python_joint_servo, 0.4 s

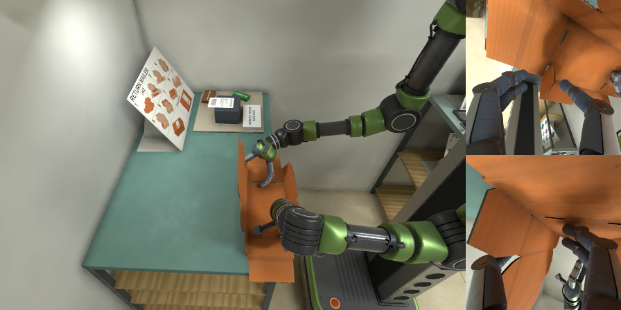R joints 4 -5 81 89 -28 141, 562 -93 895, 38 77 -51, -92 27 -28, 60, tips 0 -40 146, 12 38 147, -12 37 146. L joints 3 3 102 48 -94 118, 475 135 948, -10 -18 -98, 34 -93 14, 50, tips 0 35 145, 12 -32 146, -12 -33 146. Torso joints 739. Base. Camera 590 497 1646, 5 -69 -73, -100 -5 -2
right.servo_j([0.072, -0.079, 1.419, 1.547, -0.495, 2.461])
right.gripper.move(0.060)
right.move_thumb(0.000, -0.040, 0.146)
right.move_index(0.012, 0.038, 0.147)
right.move_middle(-0.012, 0.037, 0.146)
left.servo_j([0.050, 0.044, 1.779, 0.837, -1.637, 2.056])
left.gripper.move(0.050)
left.move_thumb(0.000, 0.035, 0.145)
left.move_index(0.012, -0.032, 0.146)
left.move_middle(-0.012, -0.033, 0.146)
torso.move(0.739)
base.move(0.000, 0.000, 0.000)

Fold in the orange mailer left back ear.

right.servo_j([0.062, -0.079, 1.391, 1.617, -0.482, 2.363])
right.gripper.move(0.069)
right.move_thumb(0.000, -0.039, 0.146)
right.move_index(0.012, 0.056, 0.148)
right.move_middle(-0.012, 0.038, 0.146)
left.servo_j([0.212, 0.067, 1.680, 0.912, -1.488, 2.160])
left.move_thumb(0.000, 0.034, 0.145)
left.move_index(0.012, -0.033, 0.147)
left.move_middle(-0.012, -0.033, 0.147)
torso.move(0.738)
